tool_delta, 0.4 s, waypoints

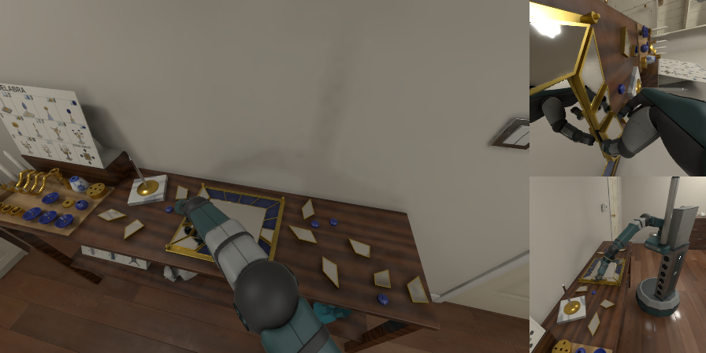R -268 681 494, 17 79 59, -98 5 22, 27, tips 15 17 124, 15 73 125, 7 45 62. Base. Head 57 46. Camera 1514, 0 72 70, 100 0 0

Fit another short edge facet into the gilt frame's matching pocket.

R502500503500500500484t500511498i501489498m500500500 B500500500 E500500
